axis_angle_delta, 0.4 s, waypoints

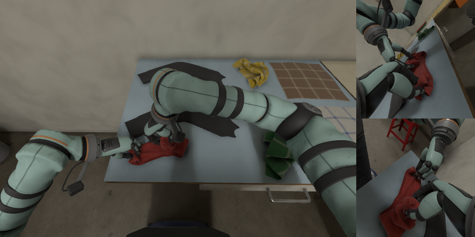R 427 41 168, -3 -35 -94, 8 93 -35, 24, tips 12 21 105, 18 58 106, 3 57 105. L 396 130 144, 12 -23 -97, -44 86 -26, 1, tips 13 -29 105, 17 -42 105, 7 -43 105. Base. Head 0 38. Camera 226 1 567, 58 0 -82, 0 -100 0

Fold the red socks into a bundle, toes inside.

right position: 0.2 -0.6 2.7; rotation: 0.90 -0.13 -0.42 6.7; gripper: 2.4; thumb: 0.0 0.0 0.0; index: 0.0 0.0 0.0; middle: 0.0 0.1 0.0
left position: 0.0 0.0 -0.1; gripper: 0.0; thumb: 0.4 -3.3 -1.8; index: -0.2 2.0 -1.2; middle: -0.3 0.9 -0.6
base: 0.0 0.0 0.0
head: 0.1 0.0
